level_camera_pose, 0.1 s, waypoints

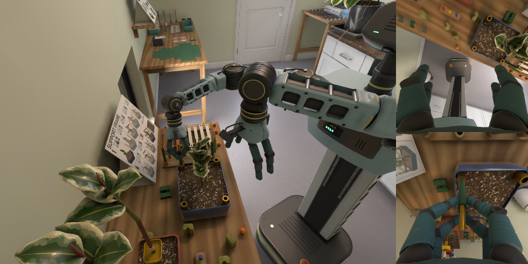R -116 651 620, 5 94 -34, 99 -1 12, 11, tips 18 -13 131, 19 14 131, -19 7 129, -19 -7 129. L 111 435 400, 0 100 0, -49 0 87, 112, tips 19 66 131, 19 -66 131, -19 -66 131, -19 66 131. Base. Camera 834, -4 65 76, 100 6 0
R471663405505594466599499512011t500500500i500500500m500500500r500500500 L528609350500600500451500587112t500500500i500500500m500500500r500500500 B500500500

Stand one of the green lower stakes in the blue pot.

R471660405505594466599499512025t500492500i500506500m500511502r500489502
